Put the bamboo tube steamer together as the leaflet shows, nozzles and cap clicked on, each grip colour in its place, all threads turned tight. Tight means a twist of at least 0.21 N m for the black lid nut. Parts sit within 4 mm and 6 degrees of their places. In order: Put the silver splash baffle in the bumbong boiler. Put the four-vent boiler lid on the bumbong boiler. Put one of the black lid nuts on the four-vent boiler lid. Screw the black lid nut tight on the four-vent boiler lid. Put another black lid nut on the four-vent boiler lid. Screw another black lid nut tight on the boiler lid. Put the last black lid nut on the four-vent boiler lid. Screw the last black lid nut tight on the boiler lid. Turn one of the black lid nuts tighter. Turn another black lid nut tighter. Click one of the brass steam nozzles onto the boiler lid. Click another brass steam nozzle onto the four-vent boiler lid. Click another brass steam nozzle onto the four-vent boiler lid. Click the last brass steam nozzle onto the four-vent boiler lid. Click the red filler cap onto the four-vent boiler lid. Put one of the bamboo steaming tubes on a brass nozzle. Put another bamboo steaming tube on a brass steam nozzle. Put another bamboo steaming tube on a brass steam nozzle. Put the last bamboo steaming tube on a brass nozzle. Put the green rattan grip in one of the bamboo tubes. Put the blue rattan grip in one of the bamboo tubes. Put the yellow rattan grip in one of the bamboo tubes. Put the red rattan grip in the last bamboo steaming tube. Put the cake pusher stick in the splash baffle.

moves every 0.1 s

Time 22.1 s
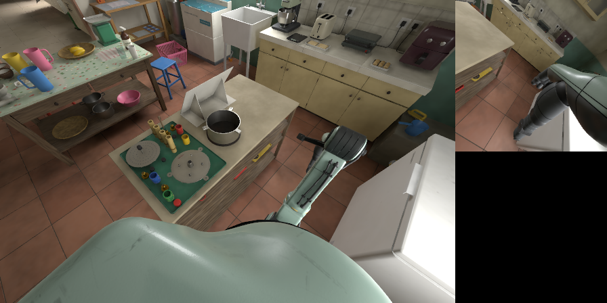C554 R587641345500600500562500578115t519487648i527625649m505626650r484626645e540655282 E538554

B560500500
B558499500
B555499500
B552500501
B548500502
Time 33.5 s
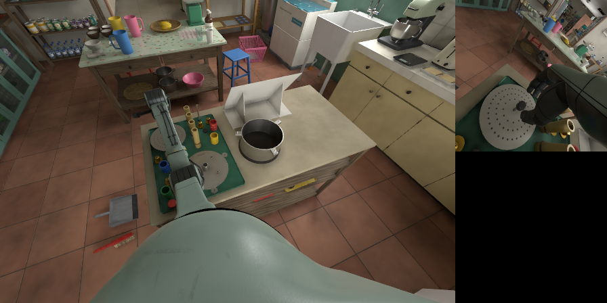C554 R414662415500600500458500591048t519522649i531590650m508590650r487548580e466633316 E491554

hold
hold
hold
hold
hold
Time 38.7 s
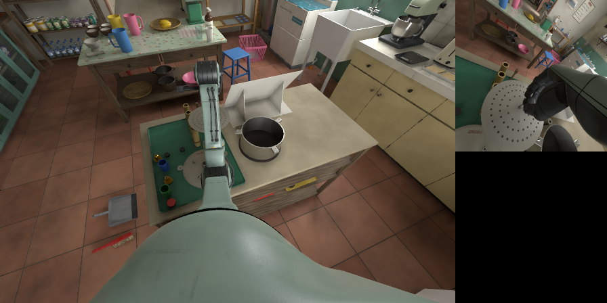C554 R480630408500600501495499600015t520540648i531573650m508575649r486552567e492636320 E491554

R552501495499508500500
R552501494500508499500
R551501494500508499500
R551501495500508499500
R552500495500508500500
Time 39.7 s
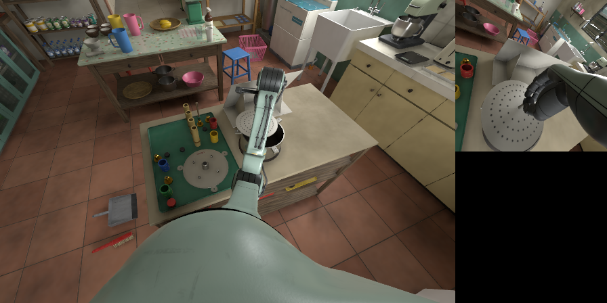C554 R537632402499600500526500597015t520540648i531573650m508575649r486552567e518638315 E491554

R527509497
R510512499500501499500t504527490i497484494m499486494
R501509500
hold
hold
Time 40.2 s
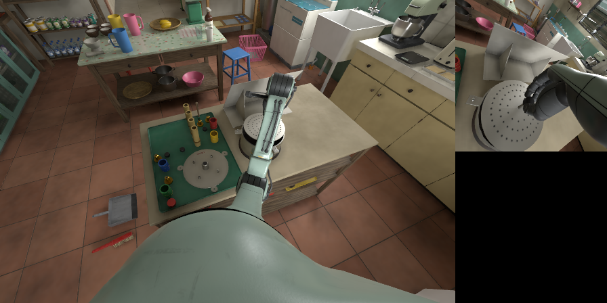C554 R545636401500600499529501596015t520540648i531573650m508574649r486552567e521639313 E491554

hold
hold
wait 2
R500498500501501500500
R500499501502501499500
R500504501502500499500
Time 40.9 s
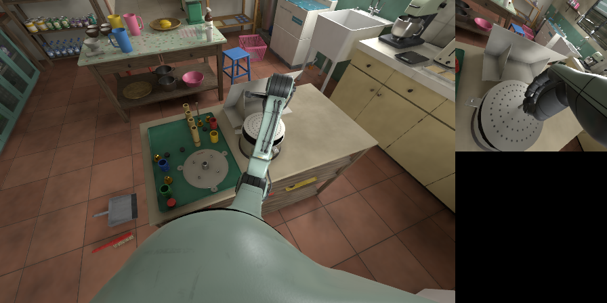C554 R545636402501600501530499595015t520540648i531573650m508574649r486552567e520640313 E491554

R499511500
R500516500501500500500
R500519500
R500524500
R500528500
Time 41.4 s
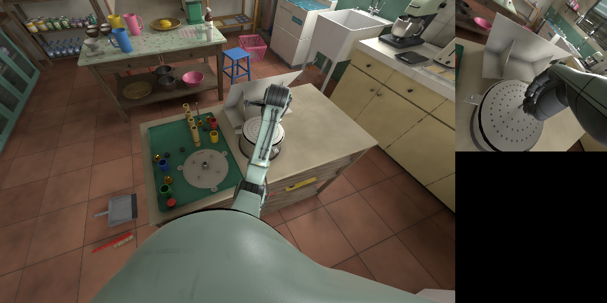C554 R545646402501600502530497595015t520540648i531573650m508574649r486552567e519644308 E491554

R500530499
R500530499
R500528500
R500523500
R499517499
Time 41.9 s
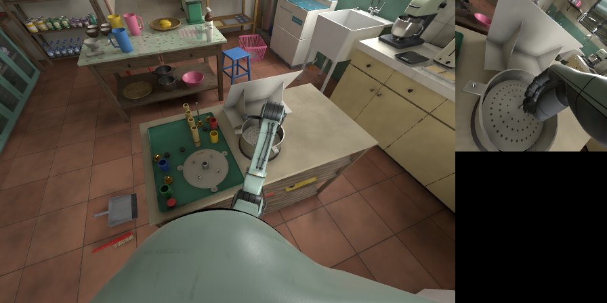C554 R545662402501600502530498595015t520540648i531573650m508574649r486552567e516650301 E491554

R499512499
R500507500
R500503500
R500501500
hold
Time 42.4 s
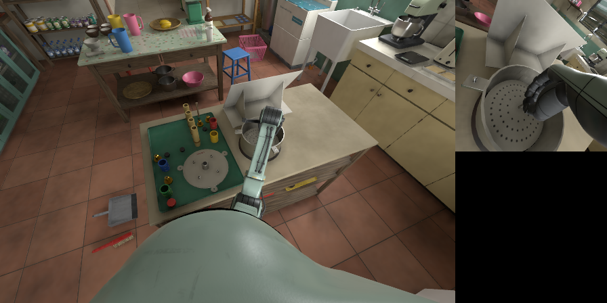C554 R545666402501600503530497595015t520540648i531573650m508574649r486552567e516651299 E491554

hold
R500500500t501514496i498491498m500493498
Rt500501500i500499500m500499500
Rt500499500i500501500m500501500
hold
Rt500500499i500501499m500501499
Rt500500499i500501500m500501500
Rt500495500i500505500m500505500r500500501
Rt500494500i499506500m500506500r500498506
Ri499504499r500497508
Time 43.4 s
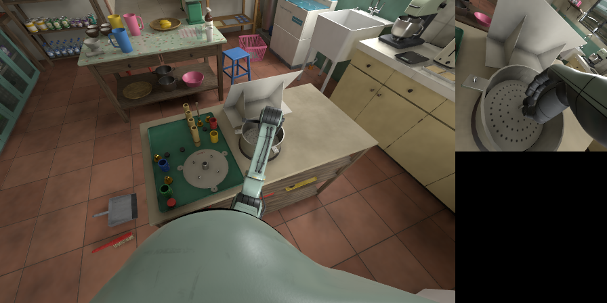C554 R545666402501600503530497595029t520533648i531580650m507581649r487550571e516651299 E491554

Rt499498501i500501500m501501501r500497508
Rm501499500r500499506
Rr500500504
Rt500501500m500499500r500500503
hold
Rr500500501
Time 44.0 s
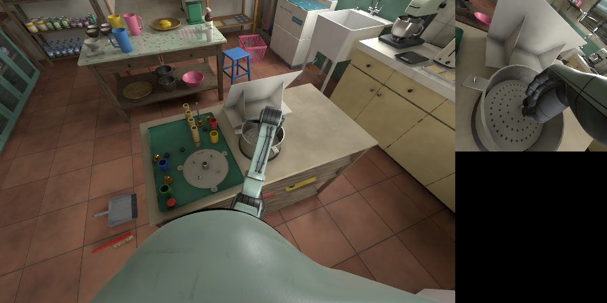C554 R545666402501600503530497595029t519532649i531580650m508581650r487548579e516651299 E491554

R499495499t500497500i500503500m500503500
R498486498t500493500i500507500m500506500
R490478495500498500500t500490500i500510500m500509500
R479473490500495500500t500490500i500510500m500510500
R468477484499493500500
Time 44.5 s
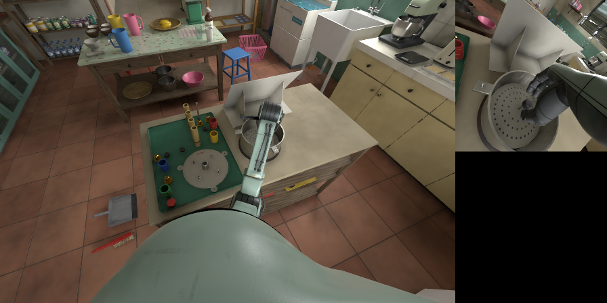C554 R540657399501600503526497596048t519523649i531590650m508590650r487548580e515651300 E491554

R459486479499492500500
R455496477499492500500
R454502476499492501500
R454506476498491501500
R454508477498491501500
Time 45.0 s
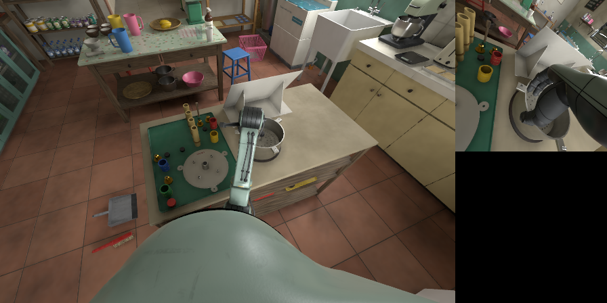C554 R517655387501600502512497599055t519520649i531593650m508593650r487548580e506656293 E491554

R454509477499492501500
R454509476499492501500
R455509476499491501500
R455509477499491501500
R455510477498492500500
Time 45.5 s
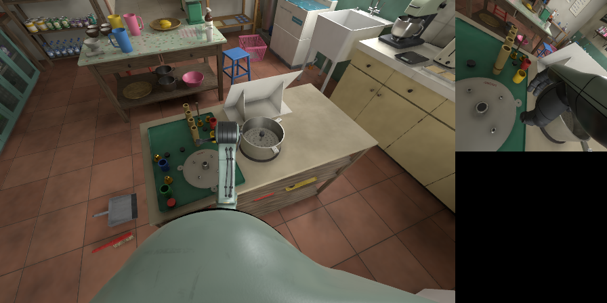C554 R491659374500600502496498600055t519520649i531593650m508593650r487548580e498662281 E491554

R456513477498492500500
R460519480499492501500
R468527483499493501500
R480528489500496501500
R491523495
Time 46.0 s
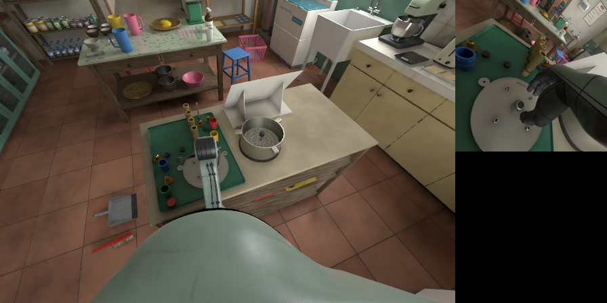C554 R472671364501600500483500599055t519519649i531593650m508593650r487548580e494665268 E491554

R498515499
R500506500
hold
R500500500
hold
hold
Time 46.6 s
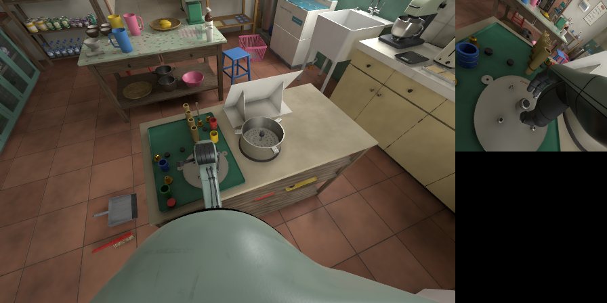C554 R472675364500600501483500599055t519519649i531593650m508593650r487548580e494666265 E491554

R500506500t500506500i500496500m500496500
R501513501t500508500i500494500m500495500
R501518501m500495500
R500518500t500505500i500494500m500495500
R500515500t500504500i500494500m500495500
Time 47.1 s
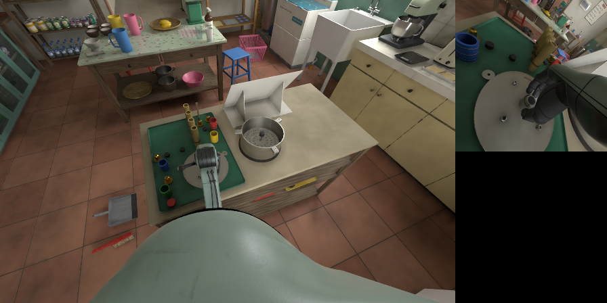C554 R472683364500600500483500599039t519528649i531586650m508586650r487548580e495666261 E491554

R500510500t500504500i500494500m500495500
R500505500t500505500i500494500m500495500
R500503500t500505500i500494500m500495500
Rt500502500i499499500m500495500
Rt501510497i499495498m500496498r500500499
Rt502520494i498490497m499492497r500500496
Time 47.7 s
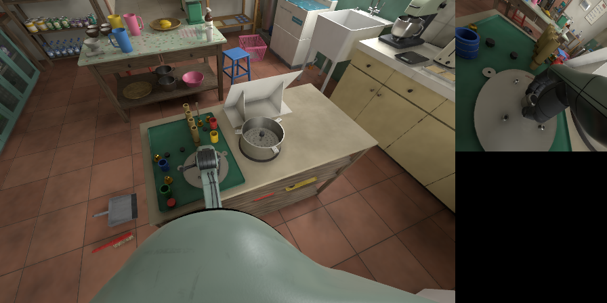C554 R472685364500600500483500599029t520532649i531580650m508581650r487548579e495667260 E491554

Rt503529491i498485496m499488495
Rt503527491r500500496
Rt503527491i498485496m500487495r500500497
R500498500r500500497
R500490500r500501497
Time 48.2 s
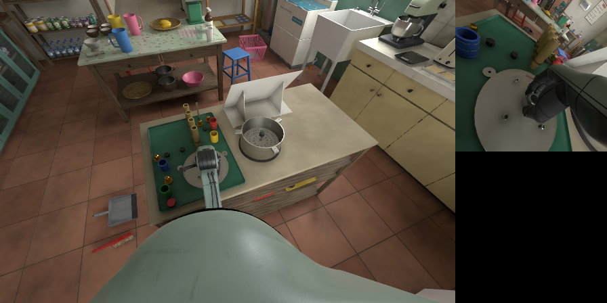C554 R472684364500600500483500599027t519534648i531579650m508580650r487548573e495667260 E491554

R500479500r500501497
R502464501
R504452502r500501497
R510449506
R518452510499500500500
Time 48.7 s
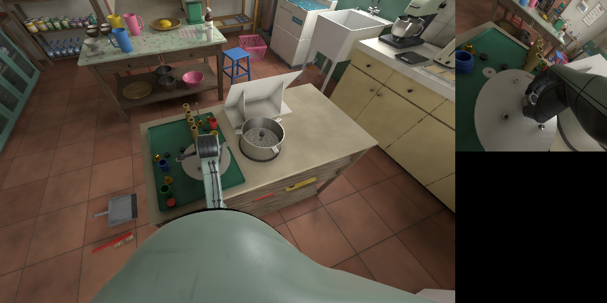C554 R475664366500600501483499599027t520534648i531579650m508580650r486550569e494665271 E491554

R526457514r500501498
R533464517
R539472520500501500500
R542479521
R545485522
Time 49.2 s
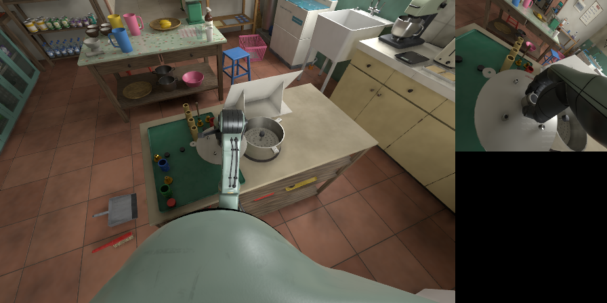C554 R495648376499600500484500599027t520534648i531579650m508580650r486551567e500657290 E491554

R545489523500501499500
R545493523
R545495523
R545497523501501500500
R545497523
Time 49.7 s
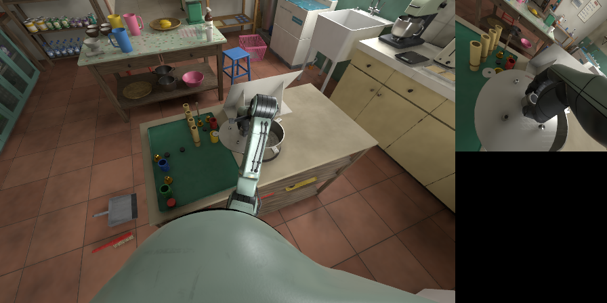C554 R521647389500600499485500599027t520534648i531579650m508580650r486551567e512650301 E491554

R545496522
R545496522501501499500
R542499521
R537502519
R524506513
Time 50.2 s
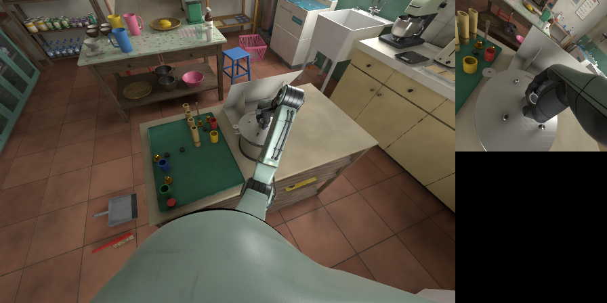C554 R543648401500600499486501599027t519534648i531579650m508580650r486551567e524642308 E491554

R511509506
R502506501
hold
hold
R500498500501501500500
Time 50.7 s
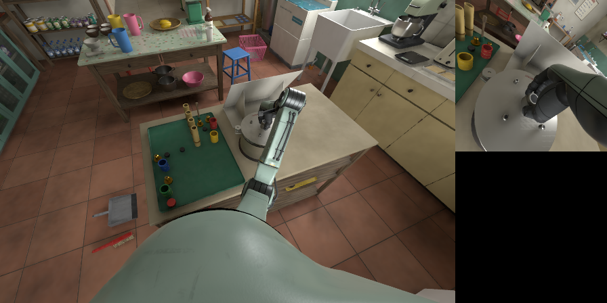C554 R545650402500600500486500599027t520534648i531579650m508580650r486551567e525642308 E491554

hold
hold
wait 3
R499497499
hold
hold
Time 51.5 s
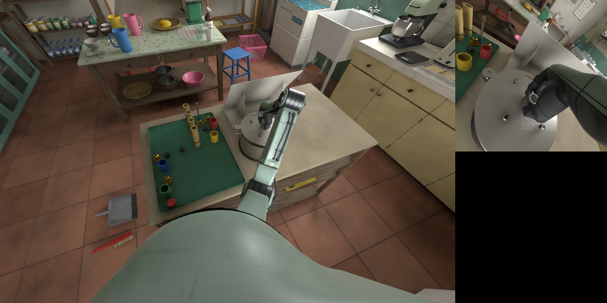C554 R545650402500600501487499599027t520534648i531579650m508580650r486551567e525642307 E491554

hold
R500499499
R500501499
R500503500
R499503500500500501500t502527491i497484495r500501500
R499502500
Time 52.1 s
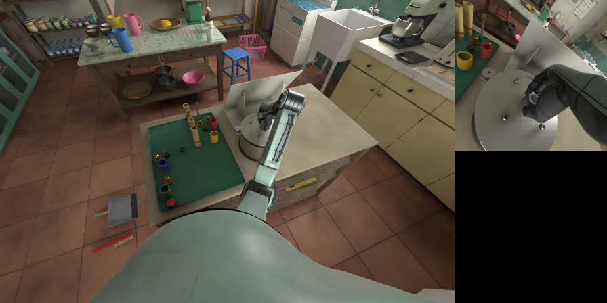C554 R545652402499600500487499599027t519534648i531579650m508580650r486551567e525643307 E491554

R500502499
R500502499
R500502499
R500502500
R500503500
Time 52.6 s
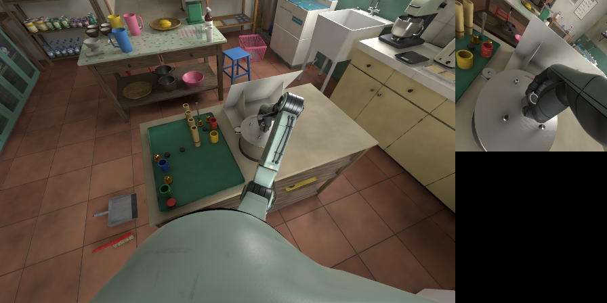C554 R545655402499600501487499599027t519534648i531579650m508580650r486552567e525644306 E491554

R500503499
R500502499
R500501499
hold
R499499500
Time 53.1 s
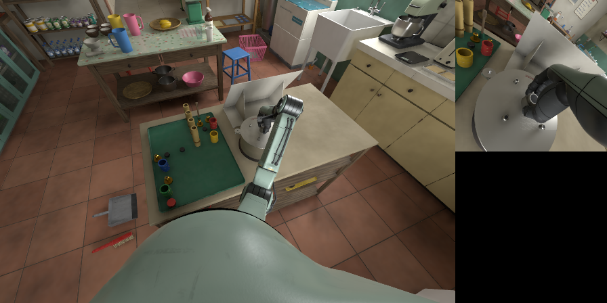C554 R545657402499600501487499599027t519534648i531579650m508580650r486552567e524645305 E491554

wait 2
R500498499
R500500499t502520494i498488497m500491497
Rt501507498i499496499m500497499
Rt500499500i500501500m500501500
hold
Ri500501500m500501500
Rt500499500
Rt500497500i500503500m500503500
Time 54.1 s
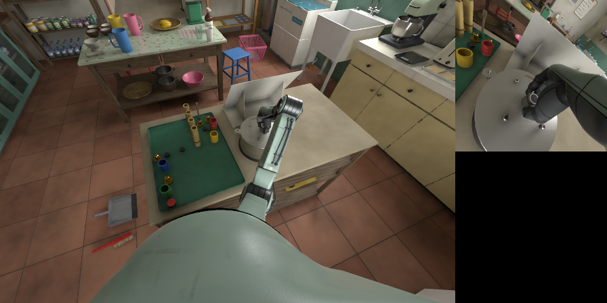C554 R545657402499600501487499599032t519531649i531582650m508583650r486552567e524645305 E491554

Rt500494500i500505500m500506500r500498503
Rr500497507
Rt500498500i500502500m500502500r500497508
Rm500499500r500499507
Rm500498500r500500505
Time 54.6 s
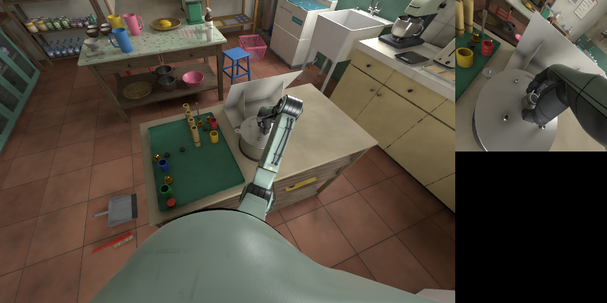C554 R545657402499600501487499599041t519527649i531586650m508587650r487549576e524645305 E491554

Rr500500504
hold
hold
R495492500t501497500i500503499m500503500
R488485499500499500500t501496500m500504500
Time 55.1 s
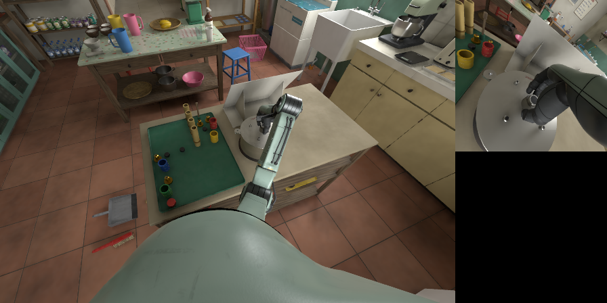C554 R543655402499600501487499599043t519525649i531588650m508588650r487549579e524645305 E491554

R474484497500498500500i500503500
R461488496500497500500t500498500
R453491495500496500500
R450493495500496500500
R450494495499497500500
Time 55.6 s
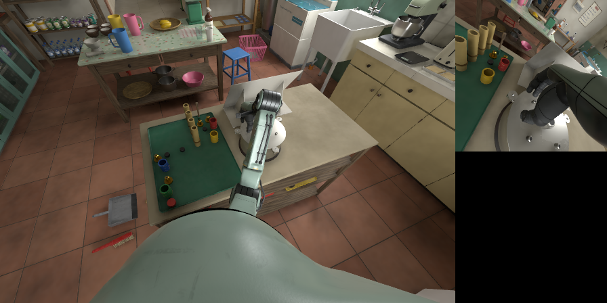C554 R520649399500600501481499598048t520523649i531590650m508590650r487549579e515647306 E491554

R450494494499497500500
R450493495500496500500
R450494495500496500500
R450495495499497501500
R450495495499496501500
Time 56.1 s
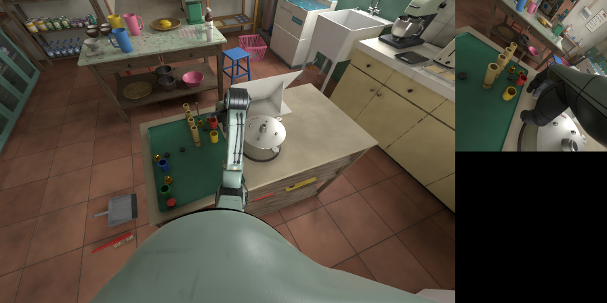C554 R492646396500600500475500597048t520523649i531590650m508590650r487549579e503648306 E491554

R451495495500496500500
R450496494500496500500
R450499494500497500500
R450502495500497501500
R451506495500496501500
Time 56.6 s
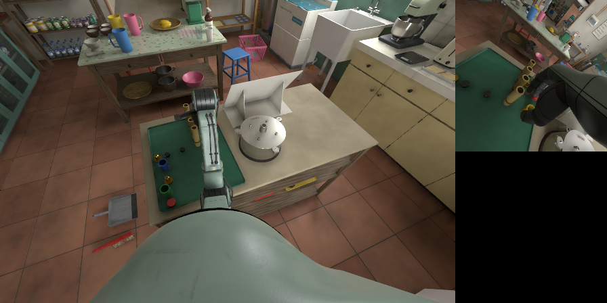C554 R465645393500600500468500595048t520523649i531590650m508590650r487549579e490648306 E491554

R451510495500496500500
R453516495500497500500
R457523495500497500500
R465533496500497501500
R474540497
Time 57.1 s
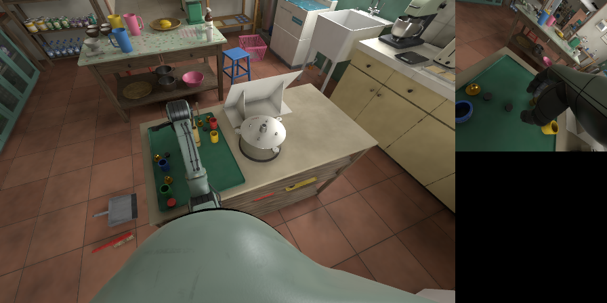C554 R442659391500600500463500593048t520523649i531590650m508590650r487549579e480651300 E491554

R485543498
R494541499
R499533500
R501522500
R501510500
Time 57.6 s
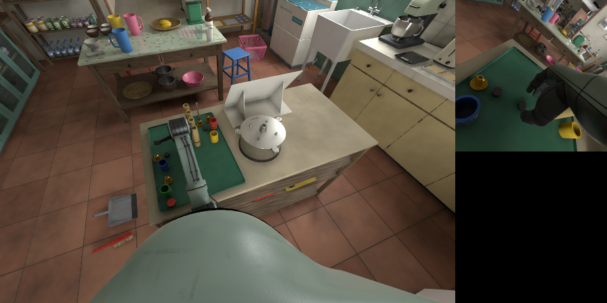C554 R439676391500600500463500593048t520523649i531590650m508590650r487549580e481655292 E491554

hold
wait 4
R500500500
R501501500
hold
R500500501
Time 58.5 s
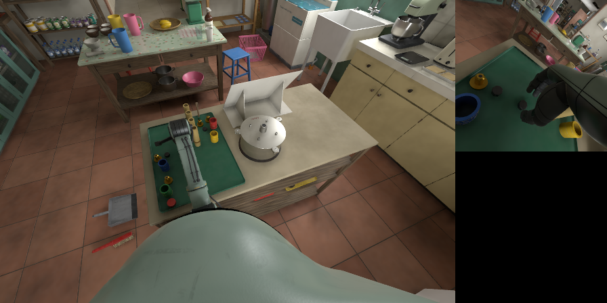C554 R439676391500600500463500593048t520523649i531590650m508590650r487549580e481656291 E491554

hold
hold
R500506499t500502500i500497500m500498500
R500513499t500505500i500494500m500495500
R500518500t500505500i500494500m500495500
